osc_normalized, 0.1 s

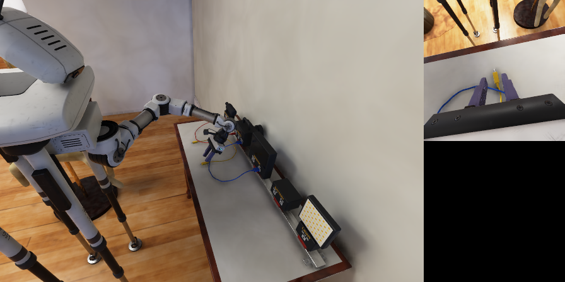R 669 101 52, -54 -2 -84, -3 100 0, 32. Base. Camera 459 -693 805, 23 75 -62, 96 -28 2

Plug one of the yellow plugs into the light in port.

[-0.008, 0.000, -0.046, 0.000, 0.000, 0.000, 0.42, 0.000, 0.000, 0.000]
